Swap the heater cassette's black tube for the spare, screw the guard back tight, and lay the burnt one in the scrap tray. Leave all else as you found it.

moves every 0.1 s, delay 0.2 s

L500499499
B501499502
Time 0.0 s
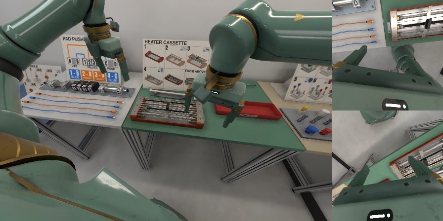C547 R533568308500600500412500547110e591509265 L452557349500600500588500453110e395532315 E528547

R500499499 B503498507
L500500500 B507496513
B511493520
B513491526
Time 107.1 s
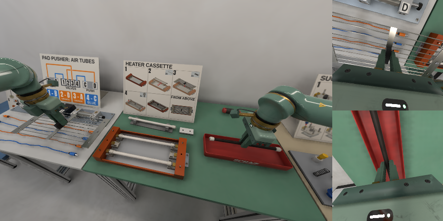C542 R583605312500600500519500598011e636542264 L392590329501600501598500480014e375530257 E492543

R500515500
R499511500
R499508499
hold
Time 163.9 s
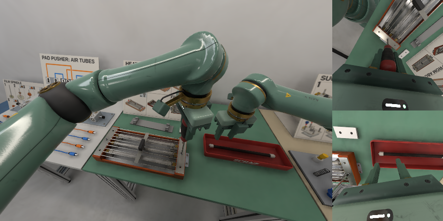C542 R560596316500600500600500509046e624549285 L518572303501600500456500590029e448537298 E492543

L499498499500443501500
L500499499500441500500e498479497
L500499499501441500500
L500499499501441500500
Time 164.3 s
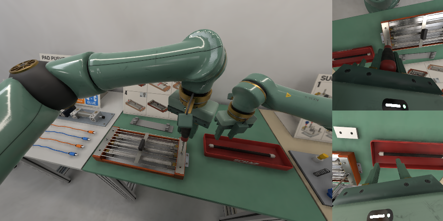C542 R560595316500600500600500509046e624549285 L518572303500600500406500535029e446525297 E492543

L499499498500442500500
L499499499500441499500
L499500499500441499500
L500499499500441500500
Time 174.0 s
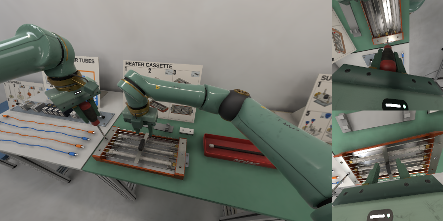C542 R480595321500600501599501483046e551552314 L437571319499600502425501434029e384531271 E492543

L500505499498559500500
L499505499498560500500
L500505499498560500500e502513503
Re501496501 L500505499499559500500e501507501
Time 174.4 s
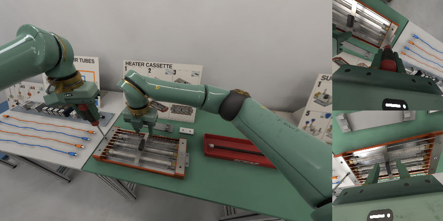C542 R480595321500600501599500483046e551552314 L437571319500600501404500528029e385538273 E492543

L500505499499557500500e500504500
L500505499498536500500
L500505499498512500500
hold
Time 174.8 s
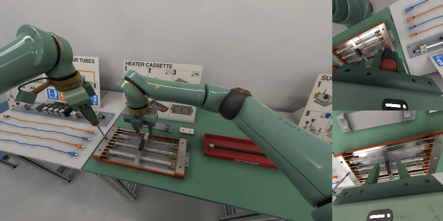C542 R480595321500600501599501483046e551551314 L437571319500600501440499580029e385539273 E492543

L500505498499501500500
hold
hold
L500499500498487500500
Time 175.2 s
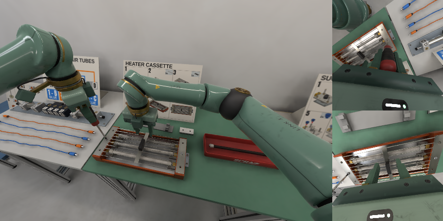C542 R480595321500600501599501483046e551551315 L437571319500600502441499581029e385539273 E492543

L500495501498473500500
L500494500499458500500
L501496499501447500500
L501498499501442500500
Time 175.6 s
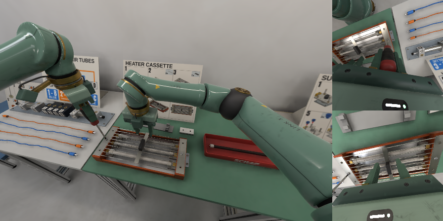C542 R480595320500600501599500483046e551551314 L437570319500600499415500553029e385534272 E492543

L500499499500441500500
L500499499500442500500
L500499499500442500500
L500499499500441500500
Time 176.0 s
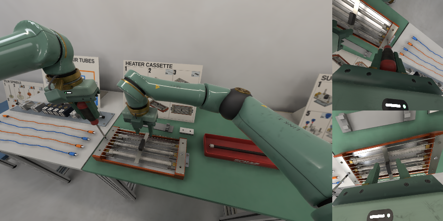C542 R480595320500600501599500483046e551551314 L437570319500600500405500468029e384527270 E492543

L500499499500441501500
L500499499500441501500
L501498499501441500500
L501498499501441500500
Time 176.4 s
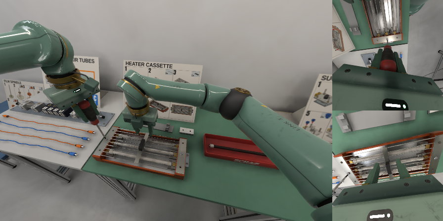C542 R480595320500600501599500483046e551551314 L437570318500600500467500406029e385519268 E492543

L500498499500440500500
L500498499500441500500
L501498499500441500500
L501498499500441499500
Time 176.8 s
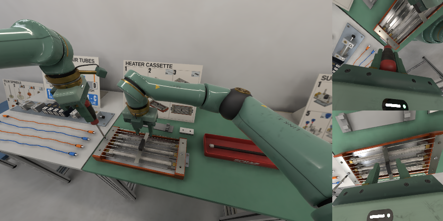C542 R480595320500600501599500483046e551551314 L437570318499600500553500415029e387512266 E492543

L500498500500441500500
L500498500500441500500
L501498499500441500500e506486496
L500497499500441500500e502495498
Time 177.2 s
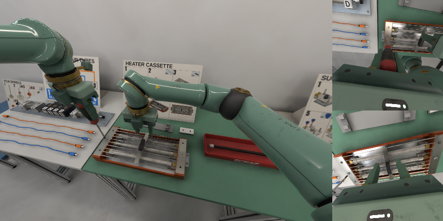C542 R480595321500600501599500483046e551551314 L437569318500600500599500489029e390504264 E492543

L500498499501445500500e499500499
L500499500501466500500
L500499500500488500500
hold
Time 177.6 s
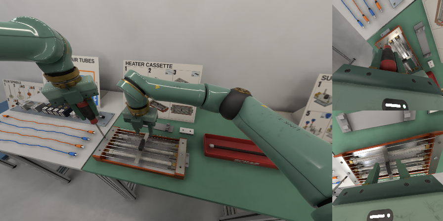C542 R480595321500600501599500483046e551551314 L437569318500600500582500558029e390502264 E492543

L500499499500500500500
hold
hold
L501502500
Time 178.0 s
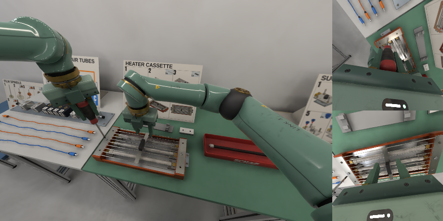C542 R480595321500600501599500483046e551551314 L437569318500600500581500559029e390502264 E492543

L501505501
L500505501
L499504500
L499504499
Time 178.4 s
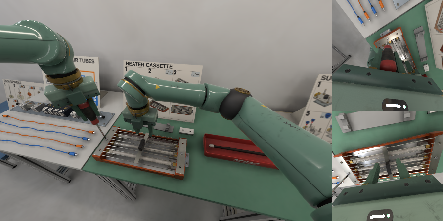C542 R480595321500600501599500483046e551551314 L437571319500600500581500559029e390503265 E492543

L500504499
hold
hold
L500503499499524500500
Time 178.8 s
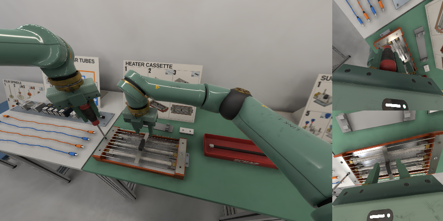C542 R480595321500600501599500483046e551551314 L437572319500600501581500559029e390504265 E492543

L500504500500548500500
L500504500500557500500
L500504500500558500500
L500504500500558500500
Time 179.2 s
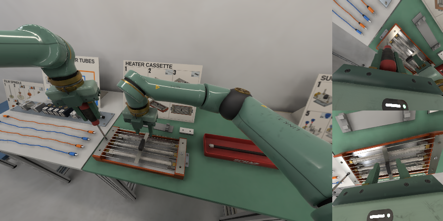C542 R480595321500600501599500483046e551551315 L437572319500600500600500497029e388509266 E492543

L500504500500559500500
L499504500500558500500
L499504500500558500500
L500504500500558500500
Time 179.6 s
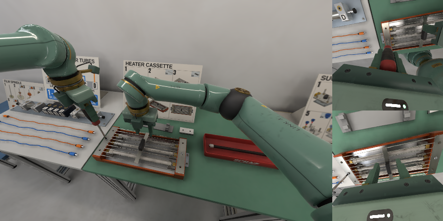C542 R480595321500600501599501483046e551551314 L437572319500600500561500421029e385517268 E492543

L500504500500558500500
L500504500500558500500
L500503500500558500500
L500503500500558500500
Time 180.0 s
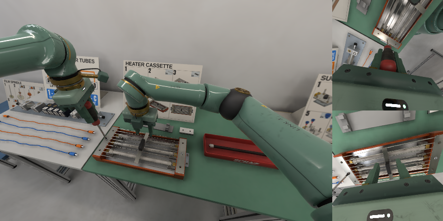C542 R480595321500600501599501483046e551551314 L437572319500600500490500400029e384524270 E492543

L499503500500558499500
L499503500500558499500
L500503500501559500500
L500504500501558500500
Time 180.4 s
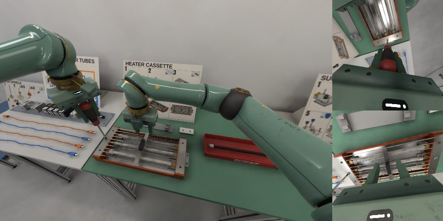C542 R480595321500600501599500483046e551551314 L437572319500600499412500453029e384531271 E492543

L500504500500557500500
L500504500500559500500
L500504500500559499500e501515502
L500504500500558499500e500509500
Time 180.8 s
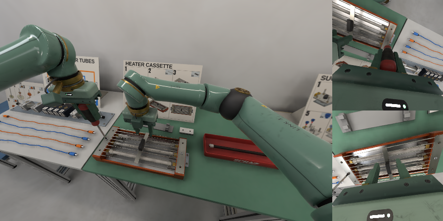C542 R480595321500600501599501483046e551551314 L437572319499600500404499526029e385538273 E492543

L500503500500551499500e500504500
L500499500500522500500
L500494500500487500500
L500494500500461500500
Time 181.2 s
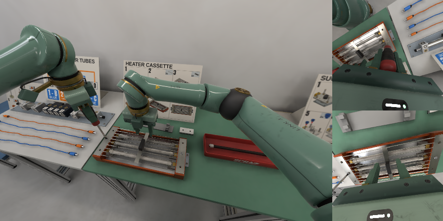C542 R480595321500600501599500483046e551551314 L437571319500600500438500579029e385538273 E492543

L501496499501447500500
L500498499501442500500
L500499499501441500500
L500499499500441500500
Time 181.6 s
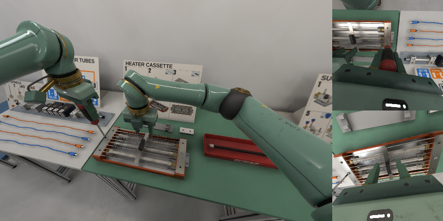C542 R480595321500600501599500483046e551551314 L437570319500600500400500508029e384531271 E492543

L500499499500441500500
L500499500500440500500
L500499500500441500500
L500499499500442500500
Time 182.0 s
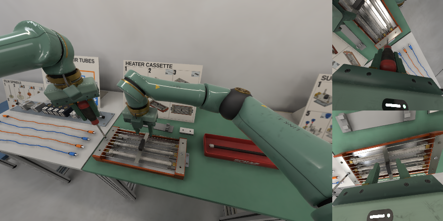C542 R480595321500600501599500483046e551551314 L437570319500600500424500435029e384523269 E492543

L500499499500441500500
L501499499500441500500
L501499499500441500500
L500499499500441500500
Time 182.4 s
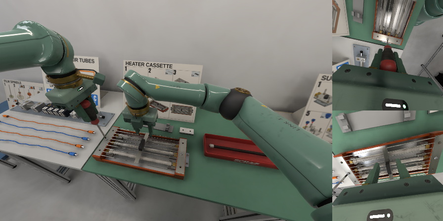C542 R480595321500600501599500483046e551551314 L437570319500600500504500400029e386516268 E492543

L500499499500441500500
L500499499500441500500
L501498499500441500500
L501498500500441500500
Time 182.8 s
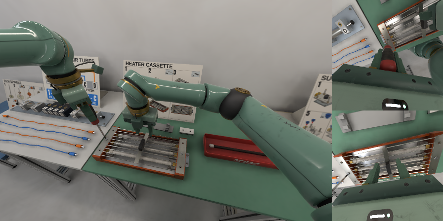C542 R480595321500600501599500483046e551551314 L437570319500600500587500450029e388509266 E492543

L500499500500441500500e506487497
L500499499500441500500e503493498
L500499499500445500500e501497499
L500500499500466500500
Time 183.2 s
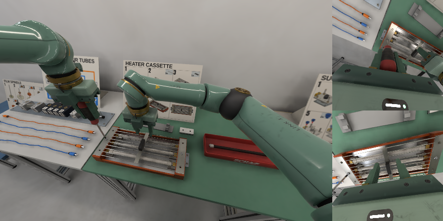C542 R480595321500600501599500483046e551551314 L437570319500600500597500526029e390503264 E492543

L500501500500489500500
L500504500
L500507499
L501505499
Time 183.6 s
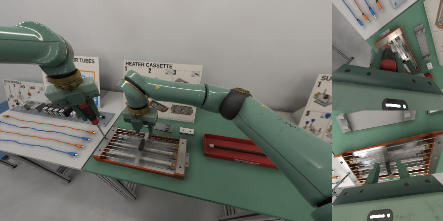C542 R480595321500600501599500483046e551551314 L437571319500600500584500554029e390503265 E492543

L500504499500500500500
hold
hold
L500503499500524500500
L500503499500549500500
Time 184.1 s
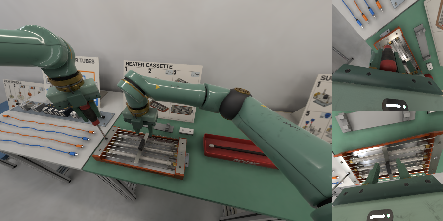C542 R480595321500600501599500483046e551551315 L437572319500600500584500554029e390503265 E492543

L500503500499558500500
L500503500499558500500
L500503499500558500500
L499503499500558500500
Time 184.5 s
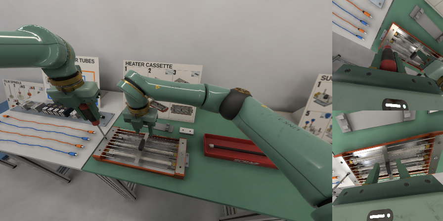C542 R480595321500600501599500483046e551551314 L437572319500600500599500489029e387510267 E492543

L499503500500558500500
L499503500500558500500
L500503500500559500500
L500503500500558500500
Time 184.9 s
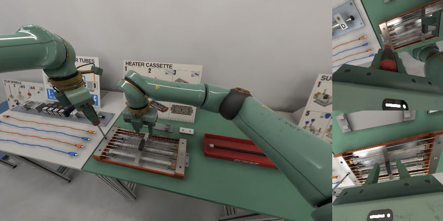C542 R480595321500600501599501483046e551551314 L437572319500600500556500417029e385518268 E492543

L500503500500559500500
L499503500500558500500
L499503500501558500500
L500503500501558500500
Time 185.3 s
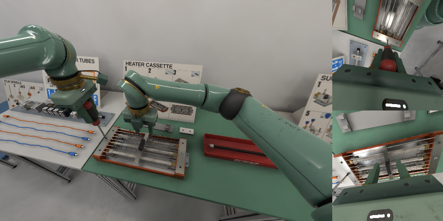C542 R480595321500600501599501483046e551551314 L437572319500600499462499407029e384525270 E492543

L500503500500558500500
L500503500500558500500
L499503500500558499500
L499503500500559499500
